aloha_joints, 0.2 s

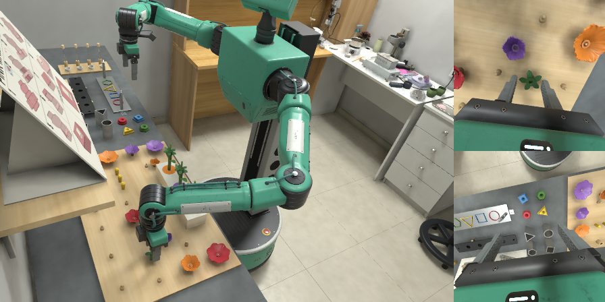R joints 95 57 -79 118 -80 102 -117, 496 -264 267, 0 0 -100, 2 100 0, 110. L joints 73 55 -81 78 81 -83 23, 656 437 46, -1 0 -100, 1 100 0, 48. Torso joints 612. Base. Camera 880 1002 922, -47 -63 -62, -86 50 15
[1.280, 0.951, -1.420, 1.367, 1.420, -1.456, 0.398, 0.43, 1.665, 0.993, -1.387, 2.052, -1.404, 1.774, -2.044, 1.00, 0.612, 0.000, 0.000, 0.000]

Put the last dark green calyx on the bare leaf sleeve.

[1.265, 0.946, -1.421, 1.358, 1.414, -1.439, 0.395, 0.43, 1.665, 0.994, -1.387, 2.052, -1.404, 1.774, -2.044, 1.00, 0.612, 0.000, 0.000, 0.000]
